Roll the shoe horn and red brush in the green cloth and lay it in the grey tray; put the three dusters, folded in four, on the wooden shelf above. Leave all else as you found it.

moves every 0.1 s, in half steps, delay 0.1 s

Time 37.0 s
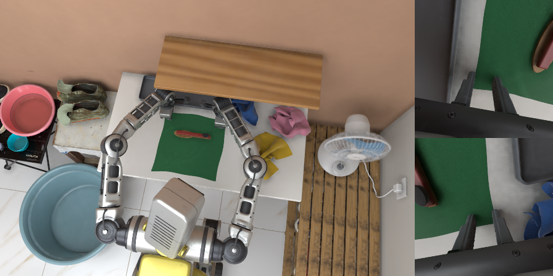C571 R510883400500600500515500599029e539830335 L452883411500600500486500401030e410819353

R500508500 L500508500
hold
R500504500 L500504500500500500497
L500504500500500500508
hold
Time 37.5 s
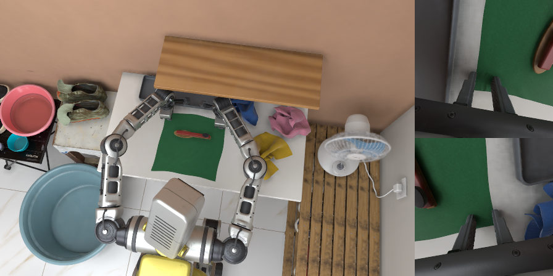C571 R510884401500600500515500599029e539830335 L452884411500600500486500401027e410819353

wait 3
R499504499500500500494 L501504499500500500496
R498504496500500500490 L500504497500500500490
L498504496
R500504494500500500497 L498504496500500500497
R500504494 L498504496
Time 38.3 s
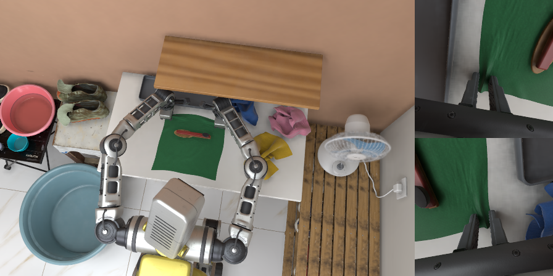C571 R509884400500600500515500599019e540830335 L452884410500600501486501401018e409819353

R501504496499500501496 L498504496500500500497
R500504494 L498504496
R500504494499500499497 L500504494499500501497
R498504496 L500504494
R498504496500500500497 L500504494500500500497
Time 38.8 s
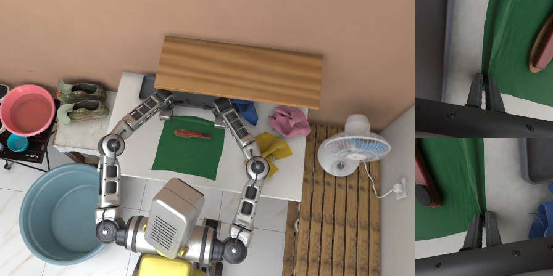C571 R509884399500600500515500599008e542830334 L452884409500600501486501401008e408818353

R500504494 L497504494
R500504494 L498504496
R500504494 L498504496
R500504494 L498504496
hold
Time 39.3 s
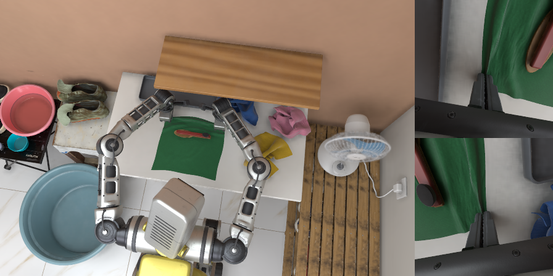C571 R509884398500600501515499599002e543830334 L452884408500600501486501401002e406817352

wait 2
R500502500 L499502499
R500500497500500500500 L499500499500500500500
R500494497504500498500 L498494496504500498500
R501488496507500498500 L498488496507500498500
R500482494510500498500 L498482496511500499500
